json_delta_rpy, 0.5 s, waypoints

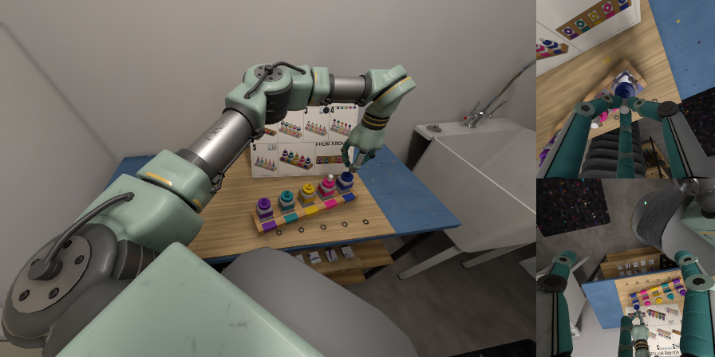R 269 -234 438, 0 0 -100, 0 100 0, 142, tips 0 -82 147, 71 41 147, -71 41 147. L 595 38 163, 0 0 -100, 66 -75 0, 8, tips 0 11 145, 11 -7 146, -11 -6 145. Base. Head 32 47. Camera 93 41 559, 57 37 -73, 54 -84 0

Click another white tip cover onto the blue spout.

{"right": {"position": {"x": 0.0, "y": -0.2, "z": 0.0}, "index": {"index_x": -0.1, "index_y": 0.0, "index_z": 0.0}}, "left": {"position": {"x": 0.3, "y": 1.5, "z": -15.8}, "rotation": {"roll": -0.2, "pitch": 0.5, "yaw": 0.0}, "grip": 0.00, "thumb": {"thumb_x": 1.0, "thumb_y": -12.8, "thumb_z": -7.0}, "index": {"index_x": -19.1, "index_y": 10.5, "index_z": -12.4}, "middle": {"middle_x": 15.2, "middle_y": 7.2, "middle_z": -9.1}}, "base": {"forward": 0.1, "left": 0.1, "turn_left": 0.0}}
